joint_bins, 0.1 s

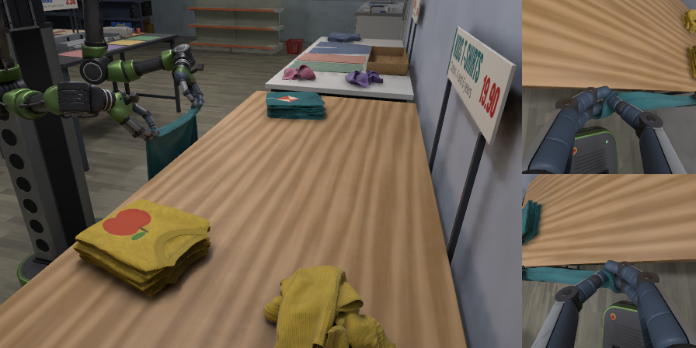R joints 16 -16 120 72 -89 69, 463 -144 101, 56 41 -72, 12 -90 -41, 0, tips 0 -5 146, 12 3 147, -12 6 148. L joints 19 -14 118 73 -93 68, 465 155 100, 55 -41 -73, -14 -90 41, 0, tips 0 4 144, 12 -7 147, -12 -10 145. Torso joints 617. Base. Camera 1066 -1089 504, -25 86 -45, 96 28 0

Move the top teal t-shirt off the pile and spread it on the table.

128 128 128 128 128 128 0 128 128 128 128 128 128 128 128 128 128 128 128 128 128 128 0 128 128 128 128 128 128 128 128 128 128 128 128 128
